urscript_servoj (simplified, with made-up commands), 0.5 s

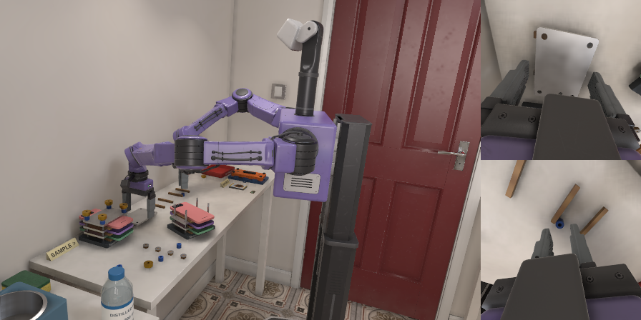R joints 111 36 52 98 -54 -74 43, 515 -174 52, 0 0 -100, 51 -86 0, 29. L joints 90 17 73 64 -56 -89 -33, 601 90 32, 0 0 -100, -96 27 0, 93. Torso joints 738. Base. Camera 123 1192 566, 11 -96 -27, -99 -13 6
right: servoj([1.9363, 0.6240, 0.9009, 1.7076, -0.9497, -1.2965, 0.7439])
right: rq_move(176)
left: servoj([1.5687, 0.2975, 1.2783, 1.1202, -0.9823, -1.5532, -0.5785])
left: rq_move(4)
set_torso([0.738])
set_base([0.000, 0.000, 0.0000])

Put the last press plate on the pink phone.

left: servoj([1.5532, 0.2903, 1.2714, 1.1078, -0.9951, -1.5353, -0.5803])
set_base([0.000, 0.000, 0.0005])
